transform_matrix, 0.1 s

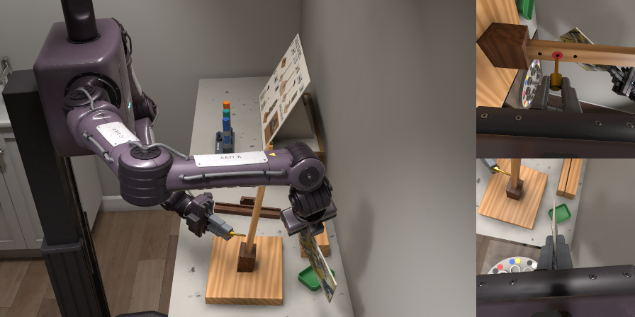R 531 -368 328, 12 53 -84, 96 16 24, 3. L 360 -151 150, 69 -70 -15, 17 -4 98, 17. Base. Camera 287 -1319 1161, 8 83 -55, 99 -12 -4
right matrix: -0.257 0.958 0.124 0.531 0.834 0.155 0.529 -0.368 0.488 0.240 -0.839 0.328; gripper: 0.003
left matrix: 0.699 0.171 0.694 0.360 0.708 -0.037 -0.705 -0.151 -0.095 0.985 -0.147 0.150; gripper: 0.017
base: 0.000 0.000 0.000

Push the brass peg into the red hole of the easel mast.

right matrix: -0.258 0.958 0.125 0.531 0.834 0.155 0.530 -0.369 0.488 0.241 -0.839 0.328; gripper: 0.000
left matrix: 0.700 0.171 0.694 0.366 0.708 -0.036 -0.705 -0.152 -0.096 0.985 -0.146 0.150; gripper: 0.000
